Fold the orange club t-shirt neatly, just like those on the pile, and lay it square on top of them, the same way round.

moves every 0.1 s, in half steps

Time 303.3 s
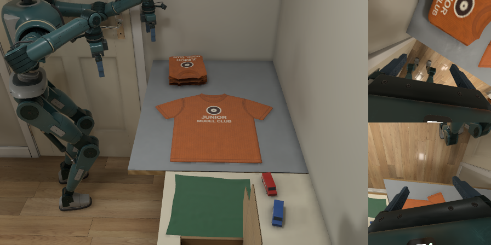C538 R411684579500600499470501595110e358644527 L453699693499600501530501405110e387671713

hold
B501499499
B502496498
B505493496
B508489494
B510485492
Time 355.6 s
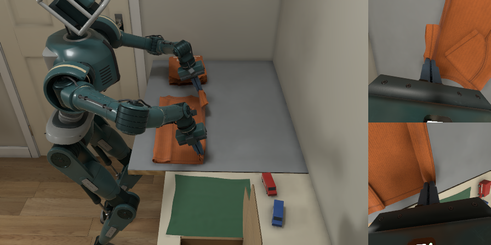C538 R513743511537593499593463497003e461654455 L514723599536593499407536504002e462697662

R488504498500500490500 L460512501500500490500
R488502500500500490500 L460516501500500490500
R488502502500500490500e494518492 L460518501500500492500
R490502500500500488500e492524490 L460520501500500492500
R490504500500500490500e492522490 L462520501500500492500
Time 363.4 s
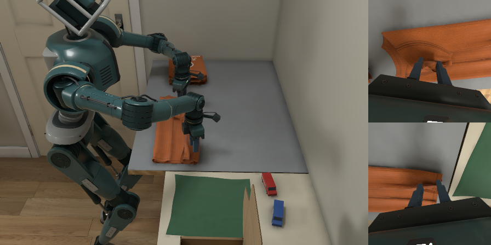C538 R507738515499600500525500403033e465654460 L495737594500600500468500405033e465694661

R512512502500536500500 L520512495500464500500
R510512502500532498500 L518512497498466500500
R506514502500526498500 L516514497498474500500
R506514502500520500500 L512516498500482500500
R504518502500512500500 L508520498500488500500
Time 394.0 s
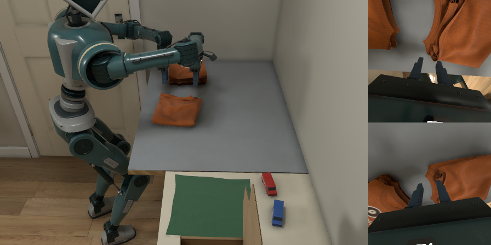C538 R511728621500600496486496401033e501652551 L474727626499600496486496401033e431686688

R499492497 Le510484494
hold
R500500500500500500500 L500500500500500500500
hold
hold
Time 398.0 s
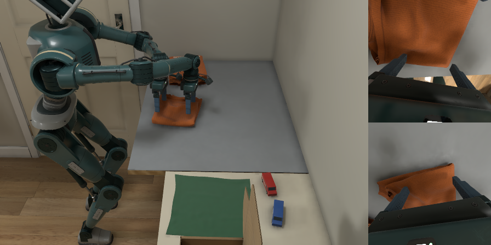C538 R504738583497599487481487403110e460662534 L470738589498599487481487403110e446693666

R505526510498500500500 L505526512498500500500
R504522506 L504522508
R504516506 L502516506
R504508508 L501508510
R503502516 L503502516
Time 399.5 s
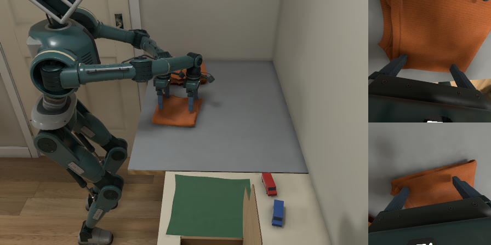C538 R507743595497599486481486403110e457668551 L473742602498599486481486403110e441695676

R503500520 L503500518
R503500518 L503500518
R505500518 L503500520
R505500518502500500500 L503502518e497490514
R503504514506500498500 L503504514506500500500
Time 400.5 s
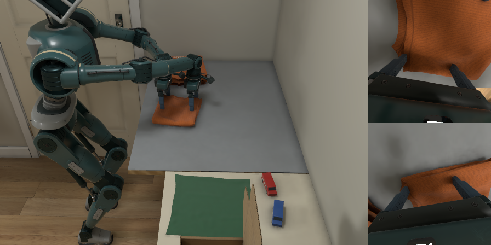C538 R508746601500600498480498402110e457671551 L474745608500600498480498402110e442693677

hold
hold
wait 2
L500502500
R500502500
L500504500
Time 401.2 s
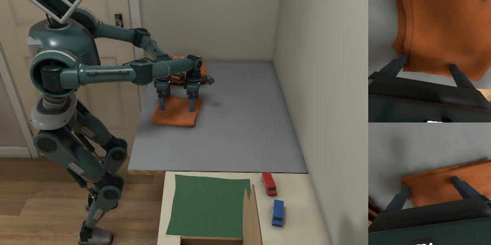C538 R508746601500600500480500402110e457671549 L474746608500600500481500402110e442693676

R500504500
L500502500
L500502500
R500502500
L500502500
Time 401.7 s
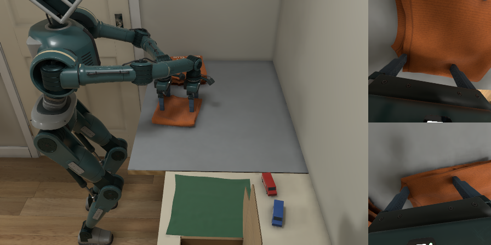C538 R508747601500600499480500402110e457671550 L474746608500600500481500402110e442693676

R500504500 L500504500
hold
R498502498502502500500 L500502502500502500500
R496502496502506500500 L498502504500506498500
R492502492502512500500 L496502504502510498500
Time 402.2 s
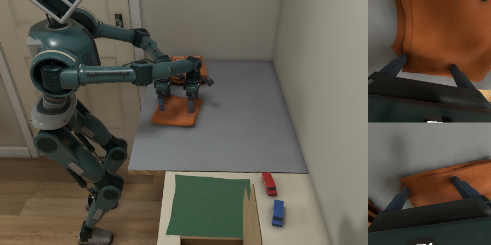C538 R507747600500600500478500403110e457671548 L474747608501600500478500402110e442693676

R491502488500514500500 L496502504502514500500
R489502483500516500500 L496502504500518500500
R489502481500520500500 L496502506500520500500
R487502481500520500500 L496502506500520500500
R487502481500520500500 L496502504500520500500
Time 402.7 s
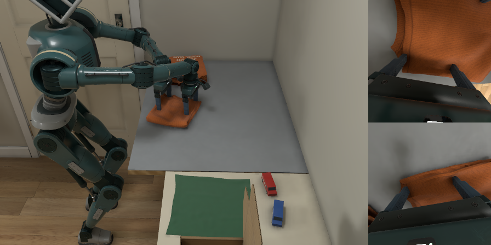C538 R504748596500600501462501408110e459669541 L473747609501600500462501408110e441693677

R487502481500520500500 L496504504500520500500
R487502481500520502500 L496502504500520500500
R485502481500520502500 L498502504500520500500
R485502483500520500500 L498502504500520500500
R487502485500518500500 L498502504500518500500
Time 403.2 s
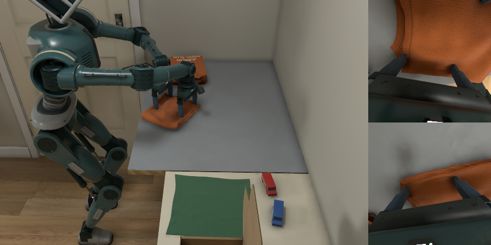C538 R501748592500600500445501416110e459668534 L472748610501600500446500416110e441692679

R489502487500516500500 L498500504500516500500
R489502489500512500500 L500502502500512500500
R492502492500508500500 L500502502500508500500
R496502496
L500500500502502500500
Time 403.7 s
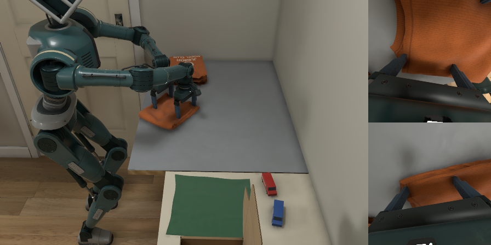C538 R499748590500600500439501421110e459667531 L471748611500600500439500421110e441692679

hold
hold
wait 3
R498500498500502500500 L500502502500502500500
R496502496500506500500 L500502502500504500500
R494502492500508500500 L500502502500508500500
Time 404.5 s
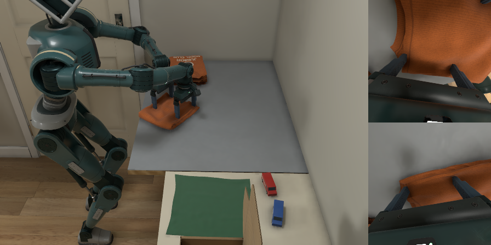C538 R498748589500600500438500422110e459667530 L471748611500600500438501422110e441691679

R493502490500510500500 L502502500500512500500
R491502488500514500500 L502502500500514500500
R489502485500516500500 L502502500500516500500
R487502485500518502500 L502500502500518500500
R487502485500518502500 L502502502500518500500
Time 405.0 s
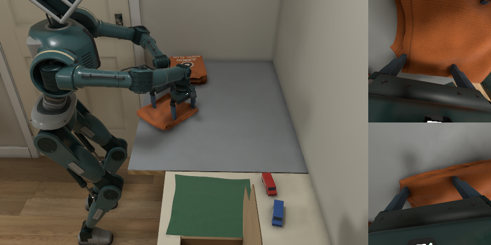C538 R496748586500600500428500431110e459666526 L472748611500600500428500430110e441691679

R487502485500518500500 L502502500500518500500
R485502485500518500500 L504502500500520500500
R485502485500520500500 L504502500500520500500
R485502485500520500500 L502502500500518500500
R487502485500518500500 L502502500500518500500
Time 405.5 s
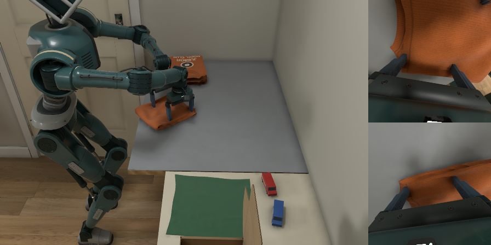C538 R492748582500600500417500444110e459664521 L472748611500600500417500444110e441690679

R485502487500518500500 L504502498500518500500
R485502487500518500500 L506502498500518500500
R487502487500518500500 L506502498500518500500
R487502487500518500500 L506502498500518500500
R485502487500518500500 L506500496500520500500
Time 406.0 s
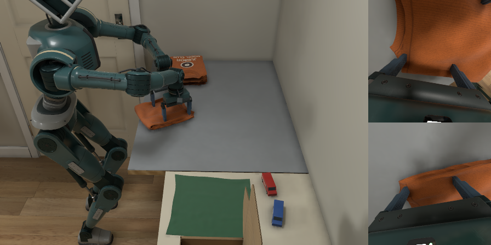C538 R488748579500600500410500457110e458663517 L473748611500600500410499457110e442689679

R485502487500518500500 L506500496500520498500
R483502489500518500500 L504502496500518498500
R483502489500518500500 L504502496500518500500
R483502489500520500500 L504502496500518500500
R482502491500518500500 L504502496500518500500
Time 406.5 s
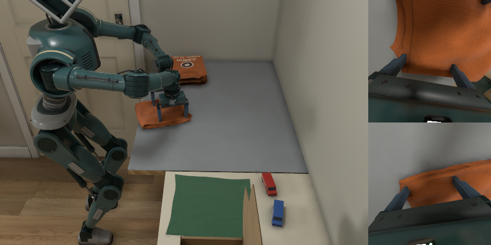C538 R484748576500600500403500475110e457662513 L475748610500600500403500474110e443689678

R480502493500518500500 L502502498500518500500
R478502493500518500500 L502502498500520500500
R478502493500518500500 L500502498500520500500
R478502495500518500500 L500502498500518500500
R476502497500518500500 L498502498500518498500
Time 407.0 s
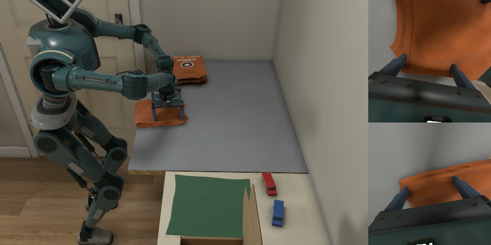C538 R478748574500600500400500491110e456661510 L475748609499600500400499491110e443688677

R476502497500516500500 L496502498500516498500
R478502497500514500500 L494500498500514500500
R482502499500510500500 L496500500500510500500
R486502499500508500500 L496502500500508500500
R492502500
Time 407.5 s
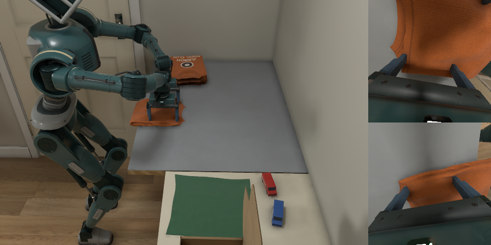C538 R473748574500600500400499503110e456661508 L474748609500600500400500503110e444688677

hold
hold
hold
R500494502 L500494500
R500486500500500498492 L500488500500500500492
R500476500498498498500 L502478500
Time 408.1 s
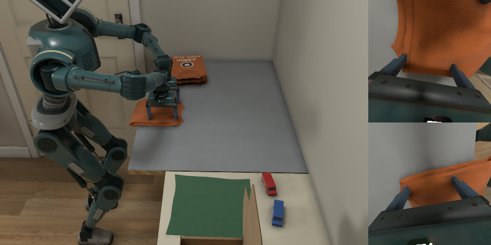C538 R473746574500600500400500504102e455660507 L474746609500600500400500503105e444687677

R500470500498498500490 L502470500502502500490
R500464500500496500500 L500462500502502498493
R500460496500496500491 L498462500500500498487
R497460490500496500500 L498462502
R495462484500494500490 L496464504500500496491
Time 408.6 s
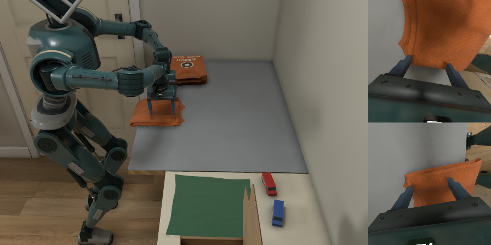C538 R472736572500600500400500501083e454655505 L474737609501600500400501504082e445683678

R491466476500494500500 L494464504500500492500
R490466469500492500492 L492466504501500490492
R490472467500492500500 L490472503498500492500
R492478468500494500496 L492478504498500492496
R491484474 L494484504500500494500
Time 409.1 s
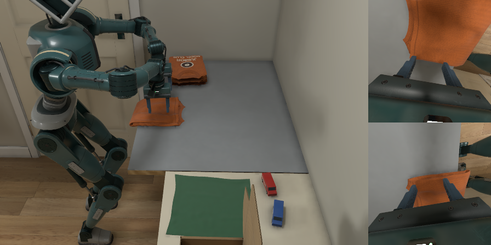C538 R470729565501600500400501495066e450650496 L472729610509600500400509504066e444680681

R493490482500498500500 L496488502500500496500
R497496490
L500498500500500498500
R500500500
hold
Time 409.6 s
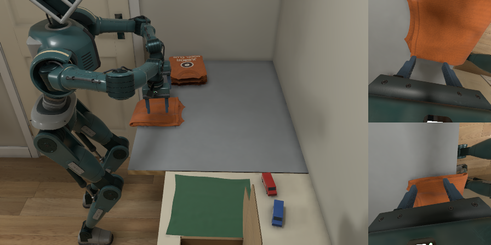C538 R469728563501600500400501494066e448650494 L471728610511599500401511504066e444679682

hold
hold
B497501499
B486503496
B470507491
B456510486
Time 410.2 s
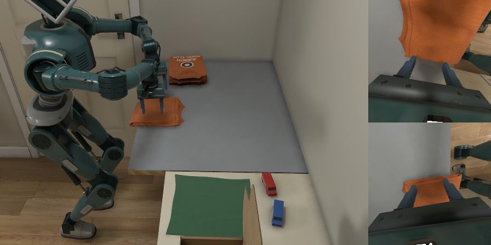C538 R461728562500600500400500496066e441650494 L464728610510599500401510506066e439679682

B447512483
L498500502 B444512483
B447512484
B454511486
B466508489
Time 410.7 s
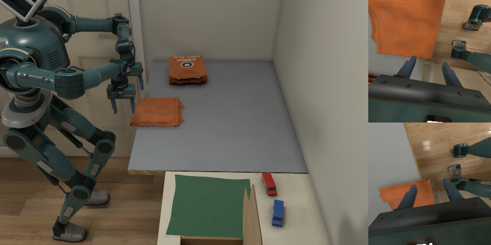C538 R431728562501600500400501501066e408650495 L437728610511599499401511511066e417679683

B481504494
hold
hold
hold
hold
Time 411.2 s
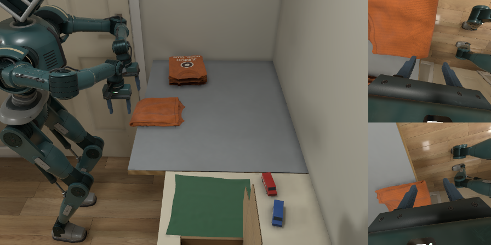C538 R429728562501600500400501502066e402650495 L435728609511599499401511512066e413679683

hold
hold
hold
B500498500
B499493500
B498486500
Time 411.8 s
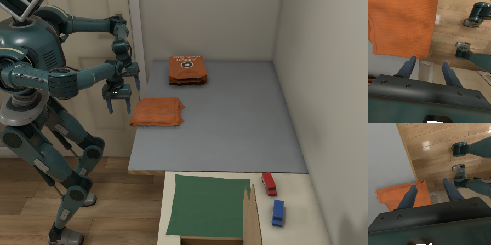C538 R429728562501600500400501502066e402650494 L434728609511599499401511512066e413679682

B496479500
B495473500
B495468500
B495466499
B495466499
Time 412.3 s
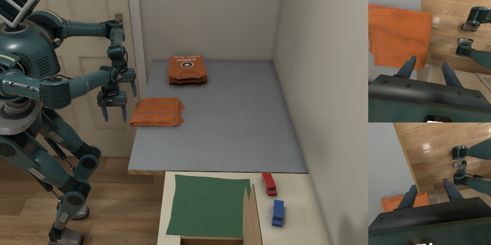C538 R426728547501600500400501502066e399650480 L432728594511599499401511512066e410679668

B495469500
B495473500
B496478500
B498485500
B499492500
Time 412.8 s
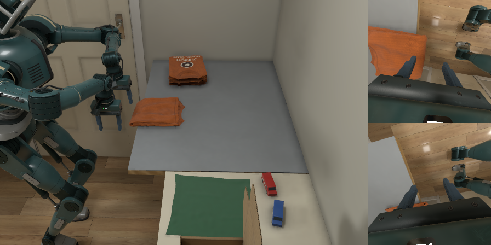C538 R423728533501600500400501502066e396650467 L429728580511599499401511512066e408679654

hold
hold
hold
hold
hold
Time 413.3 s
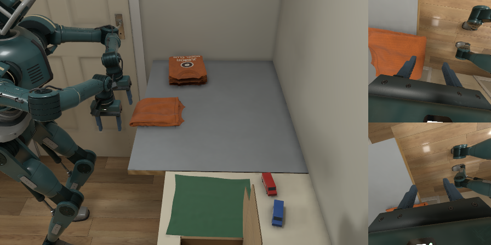C538 R423728533501600500400501502066e396650466 L429728580511599499401511512066e408679654

L498500504500500496500
L494500508500498490500
L490500512500496486500
L489502516499496480500
L487504522497496476500
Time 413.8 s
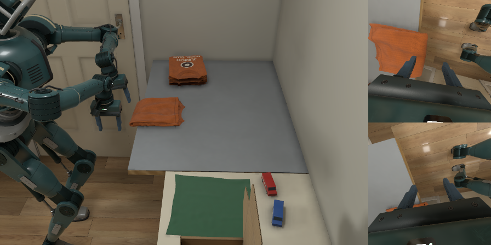C538 R423728533501600500400501502066e396650466 L427728583523597499403523510066e406679657

L485504527497494472500
L485504529497494470500
L487506528499494470500
L489508528499496470500
L489508528497496470500
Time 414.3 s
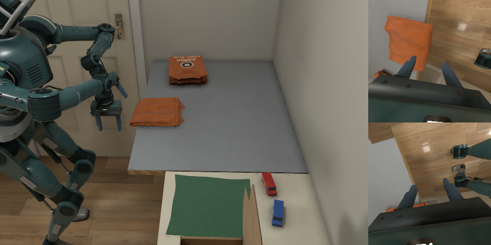C538 R423728533501600500400501502066e396650466 L423730591549587498413549505066e401682666

L491508528497498470500
L493508530497498470500
L495510530499498470500
L497512530499498470500
L497514530499500468500
